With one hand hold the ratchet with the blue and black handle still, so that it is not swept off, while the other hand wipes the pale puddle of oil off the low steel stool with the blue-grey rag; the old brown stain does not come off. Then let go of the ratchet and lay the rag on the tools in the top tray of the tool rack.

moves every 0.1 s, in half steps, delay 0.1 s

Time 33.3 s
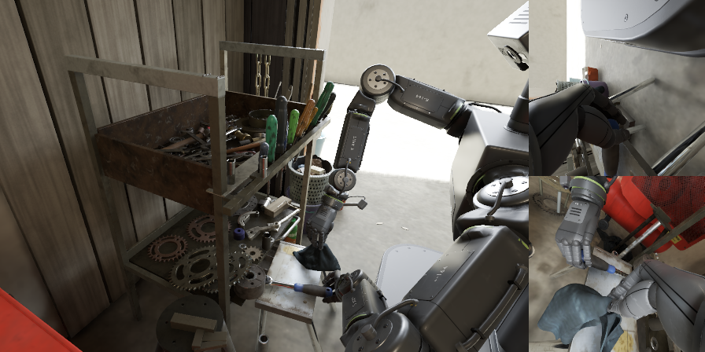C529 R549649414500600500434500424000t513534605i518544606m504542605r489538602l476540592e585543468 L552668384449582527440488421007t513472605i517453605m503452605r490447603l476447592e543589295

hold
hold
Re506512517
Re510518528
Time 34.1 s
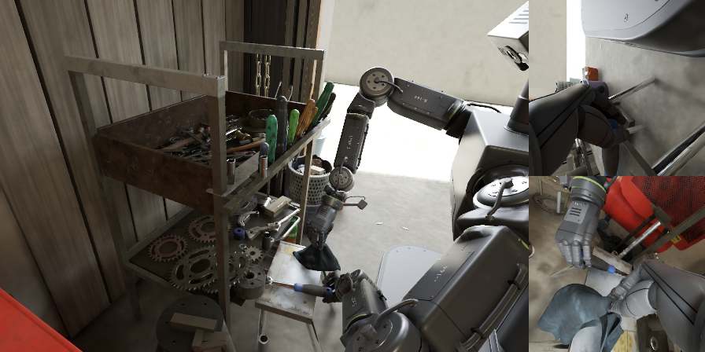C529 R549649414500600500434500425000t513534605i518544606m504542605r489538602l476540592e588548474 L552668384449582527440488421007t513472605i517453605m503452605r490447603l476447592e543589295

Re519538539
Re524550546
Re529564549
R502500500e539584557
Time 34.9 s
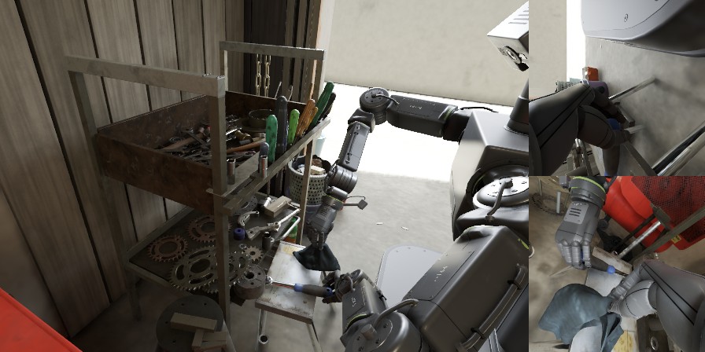C529 R549648414500600500434500425000t513534605i518544606m504542605r489538602l476540592e596564486 L552668384449582527440488421017t513476606i518446607m503447607r489442603l476443593e543589295

R508452500498512500500 Lt500524496i500477496l501482495
R510438500500518500500 Lt500512497m500487497r500489497l501490495
R512424497500522500500 Lt500504499l500493496
R514414499500524500500t502521491i498486494m500494497
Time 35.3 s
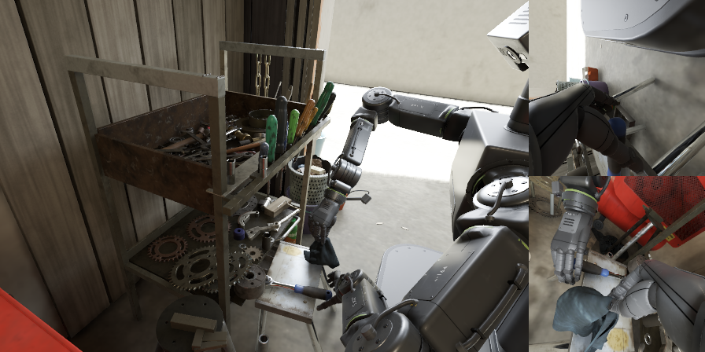C529 R550640414500600500428500430000t513534605i518544606m504542605r489538602l476540592e599562490 L552668384449582527440488421081t513510603i518412605m503412606r489411602l477416588e543589295

R514406499500526500500t503525489i498484493m500493496 L502494500
R516402499500526500500t503528487i500482492m500492496e518446508 L502484500
R516402499500528500500t504531485i500480491m500491496e518442506 L500466498l500498499
R516402499500528500500t503533482i498479490m501491495e517436502 L497446495
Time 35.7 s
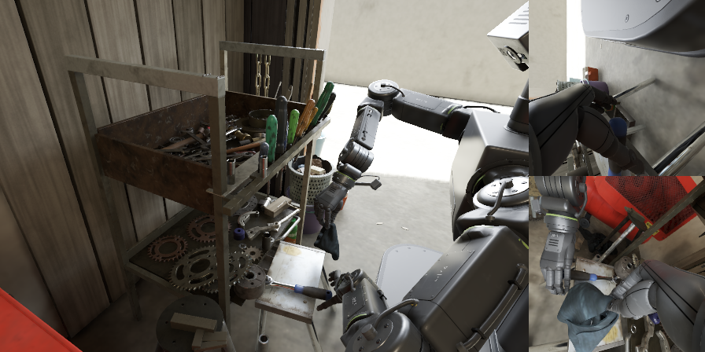C529 R552627414500600500420500440000t513534605i518545606m503542605r489538602l476540592e602557492 L552668384449582527440488421081t513510603i518411604m503411605r489410602l477414587e543588295

R514402499500528500500t504536480i497477489m502491495 L490436492499496496500
R514400499500528500500 L484438485499486486500
R514402499500528500500 L479444480499478476500
R516402499500528500500 L474448473500472469500
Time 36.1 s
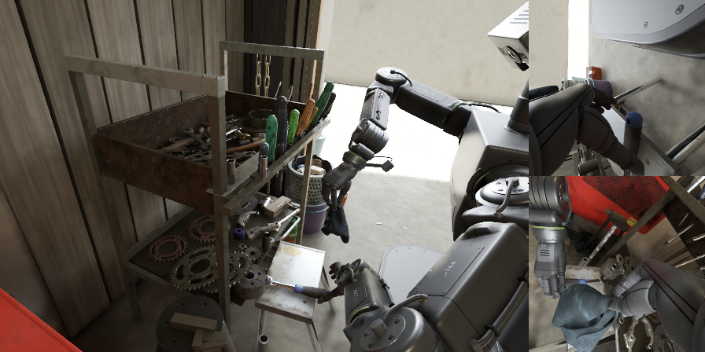C529 R555609414500600499411500455000t515535605i519545606m503540605r489538602l476540592e606544492 L550658383451584524443490419081t513511603i518411604m503411605r489410602l477412586e544580290

R516406499500526500500 L469446470499468467500
R514410499502524500500e520438488 L468444466499468466500
R512420499500522500500t502532482i496478490m501492495e519444486 L468446468499470467500
R510434500500518500500t502529485i496480491m501493496 L471450471500472469500
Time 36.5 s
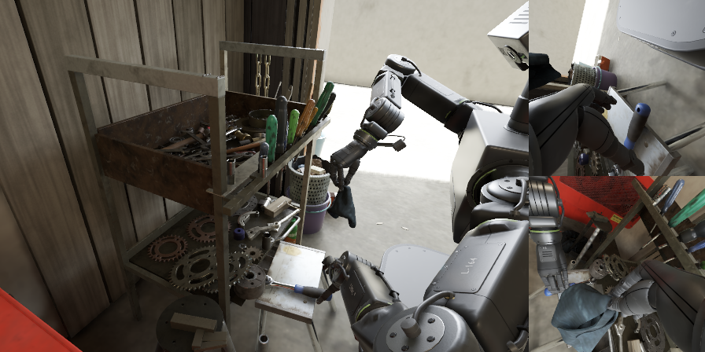C529 R557594414500600500405500469000t515535605i519545606m503540605r489538602l476540592e609534490 L545649377464592516457499410081t513511603i518411604m503411605r489410602l477412586e548572284

R508450500500514500500t500521491i497484494m501495498 L477460478501478475500
R506466501500510500500t500519493i497486495m500496498 L484470483500484482500
R504478501 L492482490500490490500
hold
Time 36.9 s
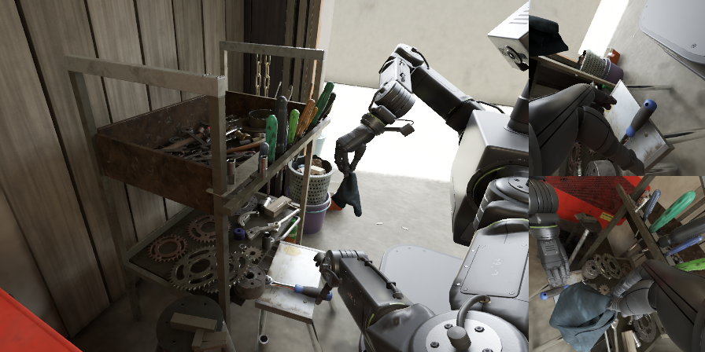C529 R558586414500600500403500477000t514535606i517545606m503540605r489538602l476540592e611530489 L542643373475596513468505405081t513511603i518411604m503411605r489410602l477412586e552569280

L500496498
R502498500 L500498500
hold
L500498500500500500500
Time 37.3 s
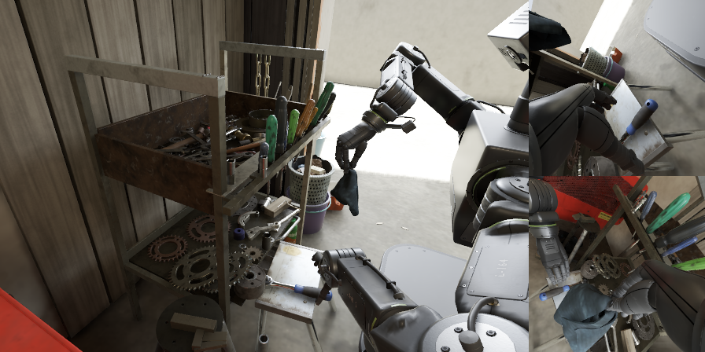C529 R558585414500600500403500477000t513535606i515546606m503540605r489538602l476540592e611530489 L542642373476596512470505405081t513511603i518411604m503411605r489410602l477412586e552569280

hold
hold
hold
hold
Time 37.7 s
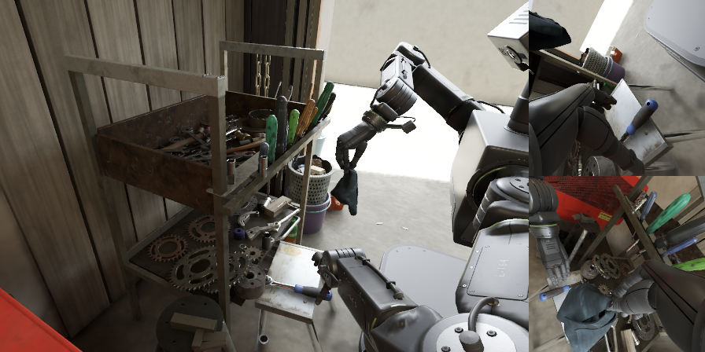C529 R558585414500600500403500477000t513535606i515546606m503540605r489538602l476540592e611530488 L542642373476596512470505405081t513511603i518411604m503411605r489410602l477412586e552569280

hold
hold
hold
hold
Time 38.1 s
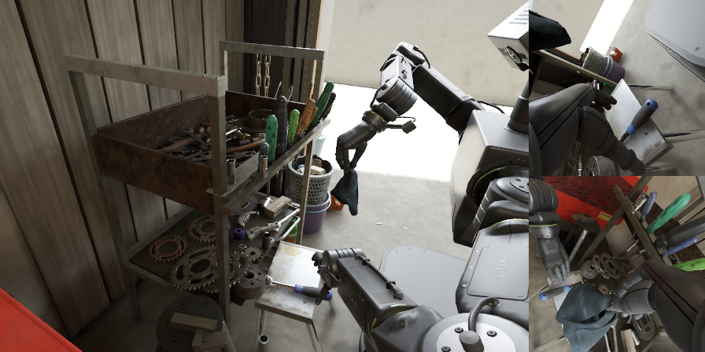C529 R558585414500600500403500477000t513535606i515546606m503540605r489538602l476540592e611530488 L542642373477596512470505405081t513511603i518411604m503411605r489410602l477412586e552569280

hold
hold
hold
hold
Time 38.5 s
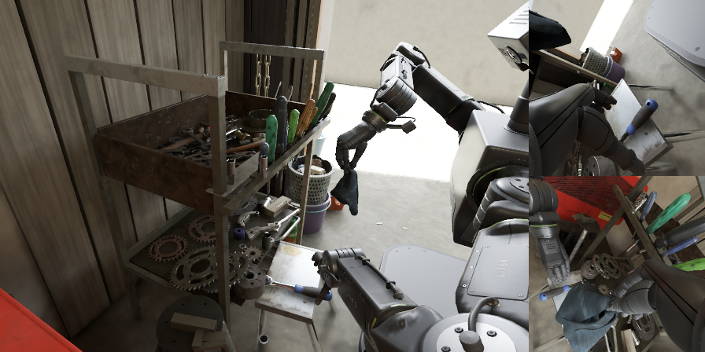C529 R558585414500600500403500477000t513535606i515546606m503540605r489538602l476540592e611530489 L542642373477596512470505405081t513511603i518411604m503411605r489410602l477412586e552569280

R502496502 L502496502
R502486502e500486498 L502488502e498488502
R502472502e500472498 L502474500e498474502
R500458500e498456498 L500458500e498456502
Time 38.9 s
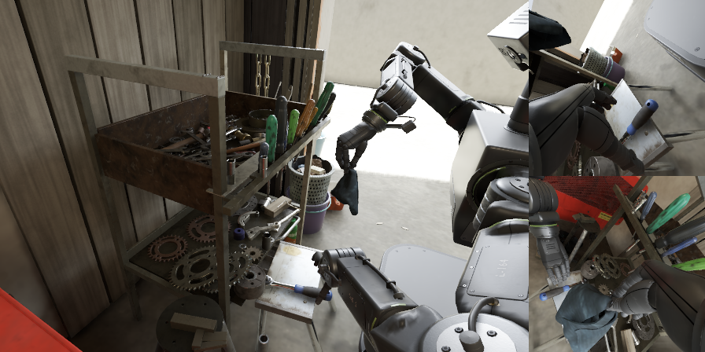C529 R558584414500600500403500477000t513535606i515546606m503540605r489538602l476540592e611529489 L542642373477596512470505405081t513511603i518411604m503411605r489410602l477412586e552568280

R502446500e500446498 L500446500e498446500
R502434500e502440498 L500432500e502442498
R502432502e502440500 L502432500e503442497
R502432502e502440500 L502432500e502440498
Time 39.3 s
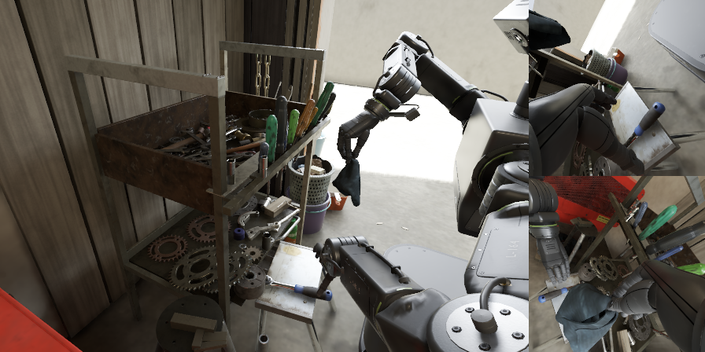C529 R558575414500600500403500477000t513535606i515546606m503540605r489538602l476540592e611519488 L542632373476596512470505405081t513511603i518411604m503411605r489410602l477412586e553558280

R502438502e500442500 L502438500e498440500
R502440500e498442498 L500440500e498440502
R502440500e498442498 L500438502e498442500
R502440500e498442498 L500440502e498442502
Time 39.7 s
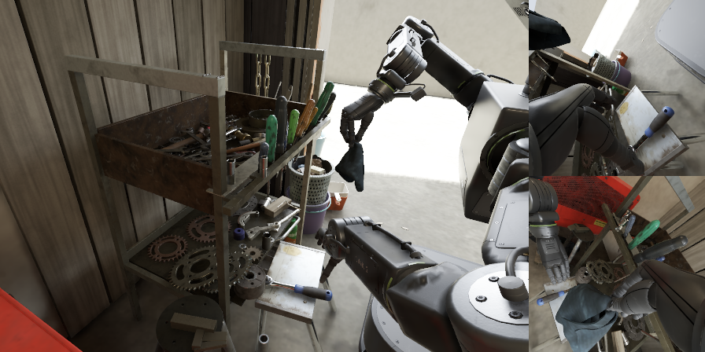C529 R558564414500600500403500477000t513535606i515546606m503540605r489538602l476540592e612509488 L542622373477596512470505405081t513511603i518411604m503411605r489410602l477412586e553548280

R502438500e500440498 L502438502e498440500
R502440502e500442500 L502442500e498442500
R500442502e500442500 L502442500e498442500
R500442502e500444500 L502440500e498442500
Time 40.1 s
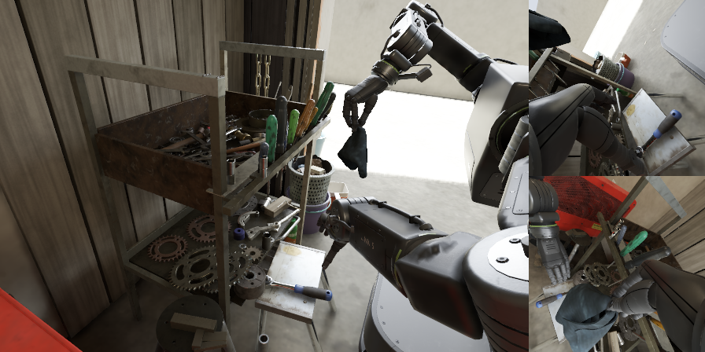C529 R558556414500600500403500477000t513535606i515546606m503540605r489538602l476540592e612501488 L542613373476596513470505405081t513511603i518411604m503411605r489410602l477412586e553541280

R502444500e498446498 L500444500e498444502
R502444500e498446498 L500444500e498444500
R502448500e498446498 L502448500e497446503
R502456502e496450499 L502456502e493448506
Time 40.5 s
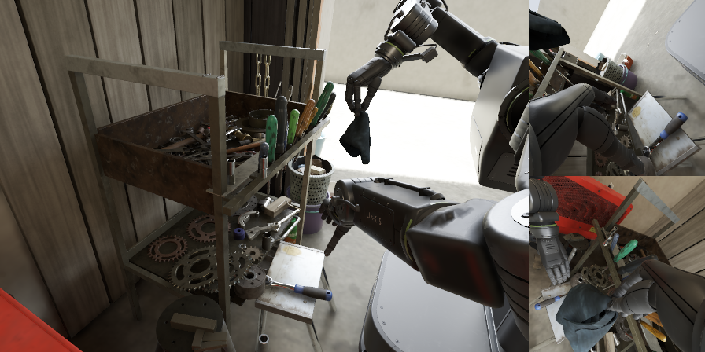C529 R558545414500600500403500477000t513535606i515546606m503540605r489538602l476540592e611490488 L542603373477596512470505405081t513511603i518411604m503411605r489410602l477412586e553529280

R502470502e496464501 L502468502e493460506
hold
hold
hold
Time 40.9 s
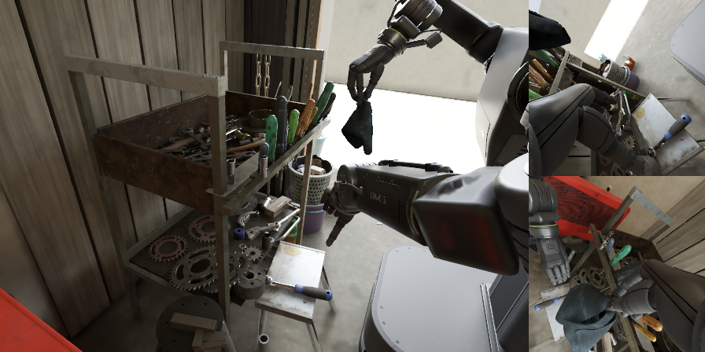C529 R558541414500600500403500477000t513535606i515546606m503540605r489538602l476540592e611485489 L542598373477596512470505405081t513511603i518411604m503411605r489410602l477412586e552524280

L502498500
hold
hold
R497490505500502500500
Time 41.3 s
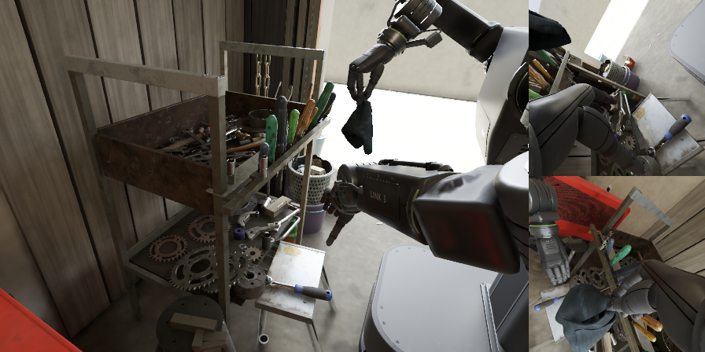C529 R558541414500600500403500477000t513535606i515546606m503540605r489538602l476540592e611485489 L542598373477596513470505405081t513511603i518411604m503411605r489410602l477412586e552524280

R490478510500504500500
R474458520500510500500
R462440531500514500500
R445418540502520500500
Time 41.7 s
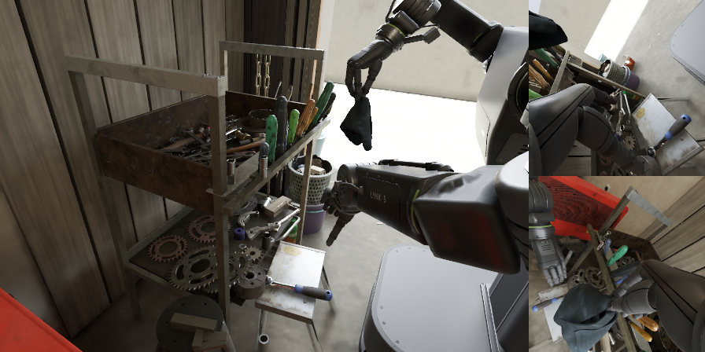C529 R556538415500600500402500479000t513535606i515546606m503540605r489538602l476540592e612485489 L542598373477596512470505405081t513511603i518411604m503411605r489410602l477412586e552524280

R435404549500522500500
R422402556502524500500
R412410558500524502500t502523490i501483493m501495497e496466472
R399428561500524502500t502526488i501481493m501494497e486466462
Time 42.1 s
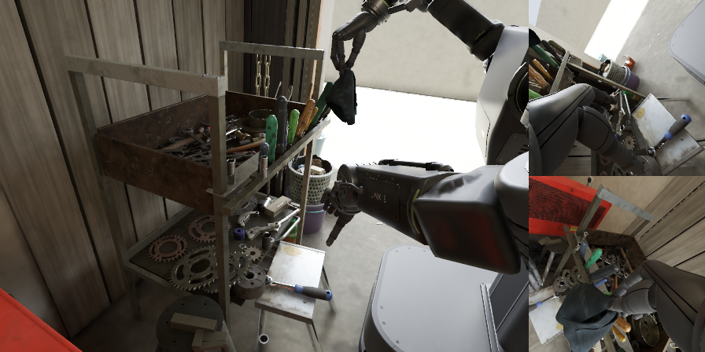C529 R544522424501600500400501493000t513535606i515546606m503540605r489538602l476540592e612480486 L542598373476596512470505405081t513511603i518411604m503411605r489410602l477412586e552524280

R389448563500522502500t503529485i500480491m501493496e473478459
R381472563500520502500t503532483i499478490m502492495e452500459
R375490564502518502500t503535481i498476489e440516460
R372502562502516502500t503536479i497475488e431526456
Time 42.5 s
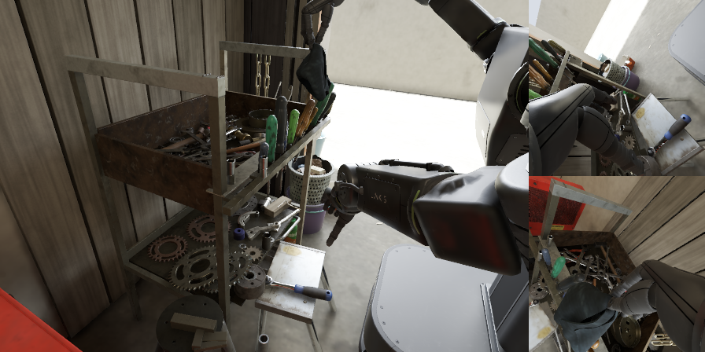C529 R526514434501600499400501505000t515536605i519546607m502539604r489538602l476540592e606478479 L542598373477596512470505405081t513511603i518411604m503411605r489410602l477412586e552524280

R372506562503516503500m502493496e425532449
R374514560501516504500e421540439
R376522560501516504500e419548430
R383542556501516504500m501492495e416560424
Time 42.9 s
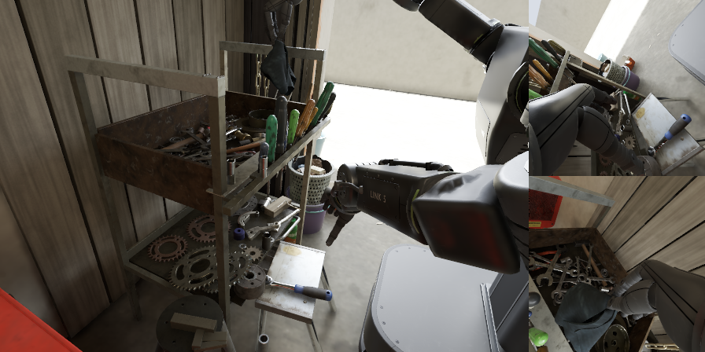C529 R505515444501600499401501514000t515536605i518546607m504539605r489538602l476540592e594484470 L542598373476596512470505405081t513511603i518411604m503411605r489410602l477412586e552524280

R394564550503514503500e420574423
R415590541502510502500
R435608530
R458620521e465588481
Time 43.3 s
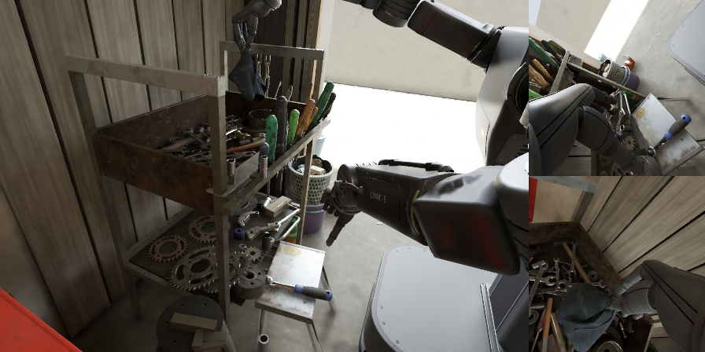C529 R489523451501600499402501520000t515536605i518546607m503539605r489538602l476540592e584493461 L542598373477596512470505405081t513511603i518411604m503411605r489410602l477412586e552524280

R474626514
R484630510
R487628507t502529486i497479491m501494497
R491618506t500521492i498484494m501496498
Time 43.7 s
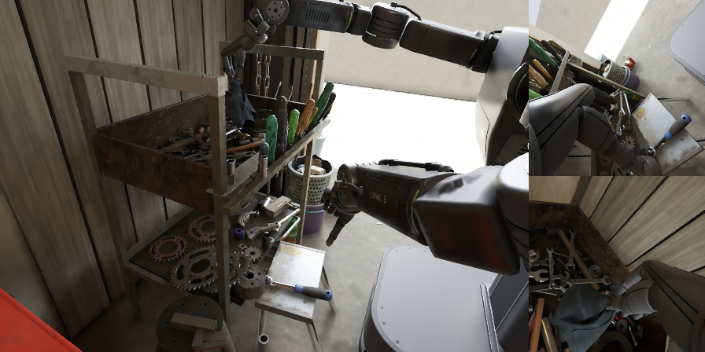C529 R482546454501600500402501521000t515536605i518546607m503539605r489538602l476540592e579509460 L542598373476596512470505405081t513511603i518411604m503411605r489410602l477412586e552524280

R495604503t500519492i498485494m501497498
R498586502
R502572500
R502554502t499520492
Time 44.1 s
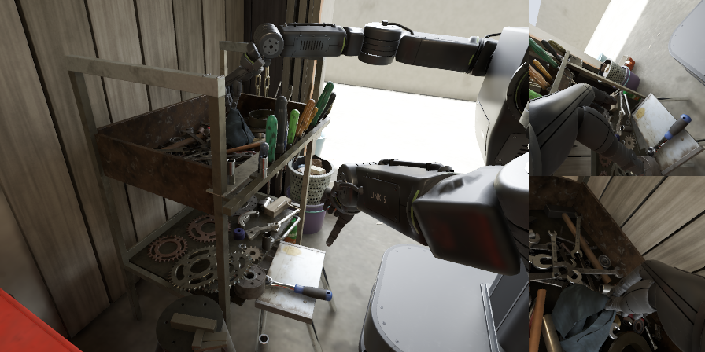C529 R481562455501600500402501521000t515535606i520545606m503539605r489538602l476540592e579516459 L542598373477596512470505405081t513511603i518411604m503411605r489410602l477412586e552524280

R504540499
R504524501
hold
hold
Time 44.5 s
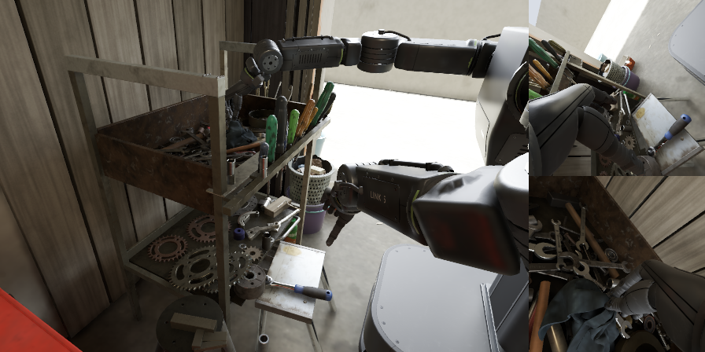C529 R481570455501600500402501521000t515535606i520545606m503539605r489538602l476540592e578520460 L542598373477596512470505405081t513511603i518411604m503411605r489410602l477412586e552524280

hold
hold
hold
R502498500
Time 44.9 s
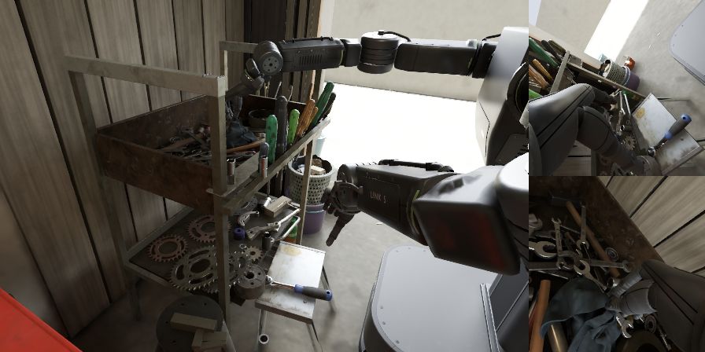C529 R481570455501600500402501521000t515535606i520545606m503539605r489538602l476540592e579520460 L542598373477596512470505405081t513511603i518411604m503411605r489410602l477412586e552524280

L502498502
hold
hold
hold
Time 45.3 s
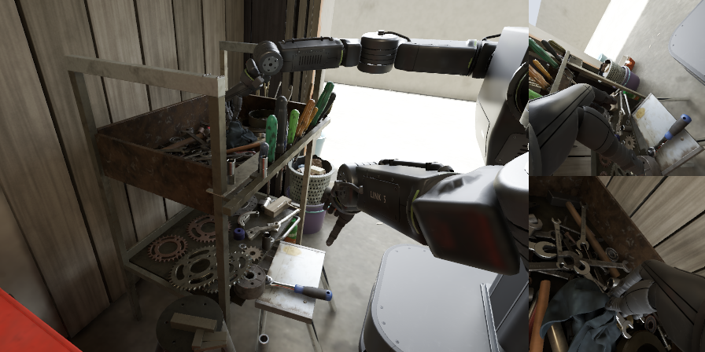C529 R481570455501600500402501521000t515535606i520545606m503539605r489538602l476540592e578521459 L542598373477596512470505405081t513511603i518411604m503411605r489410602l477412586e552524280

hold
Rt499515495i497491497m500502500r499505502l499504501
Rt497491501i499511502m499521504r498520505l495518503
Rt497464500i499534501m500540503r498542503l496538498
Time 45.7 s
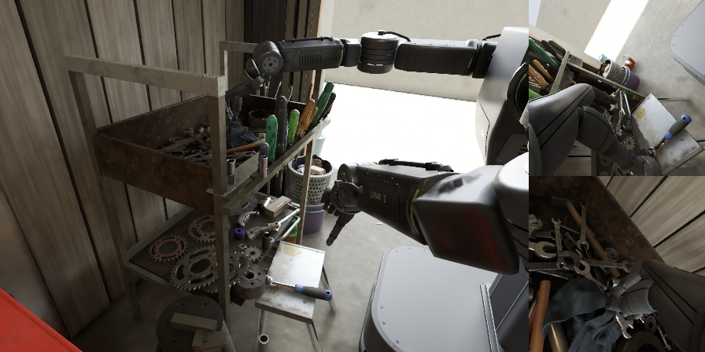C529 R481570455501600500402501521000t515535606i519545606m503541605r489541603l475543593e578521459 L542598373477596512470505405081t513511603i518411604m503411605r489410602l477412586e552524280

Rt499456498i499539499m501540501r501540499l501539494
Rt500465496r501529496l504525493
Ri499516496m501515497r502513496l503512495
Rm500508498r501507498l502506497
